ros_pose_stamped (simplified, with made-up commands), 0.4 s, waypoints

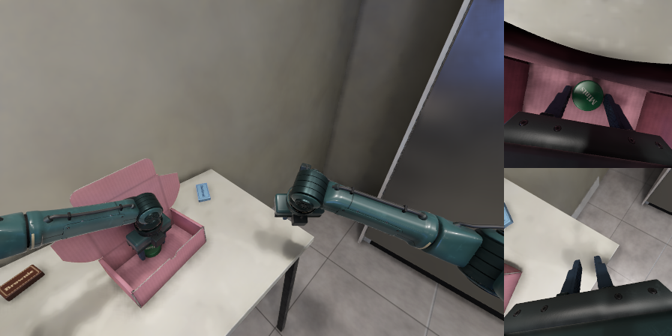R 530 -116 932, 50 -1 -87, -1 -100 0, 24. L 524 310 799, 14 25 -96, 84 -54 -1, 60. Base. Camera 118 -1 1361, 84 -1 -55, -1 -100 0
right_pose: {position: {x: 0.5300, y: -0.1164, z: 0.9317}, orientation: {x: 0.966, y: -0.007, z: 0.258, w: 0.002}}
right_gripper: {position: 0.0242}
left_pose: {position: {x: 0.5244, y: 0.3100, z: 0.7990}, orientation: {x: -0.870, y: -0.472, z: -0.123, w: 0.074}}
left_gripper: {position: 0.0601}
base: {forward: 0.0000, left: 0.0000, turn_left: 0.000}

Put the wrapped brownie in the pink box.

right_pose: {position: {x: 0.5299, y: -0.1164, z: 0.9315}, orientation: {x: 0.966, y: -0.007, z: 0.258, w: 0.002}}
left_pose: {position: {x: 0.5235, y: 0.3100, z: 0.8520}, orientation: {x: -0.870, y: -0.472, z: -0.124, w: 0.074}}
left_gripper: {position: 0.0681}
base: {forward: 0.0001, left: 0.0000, turn_left: 0.000}
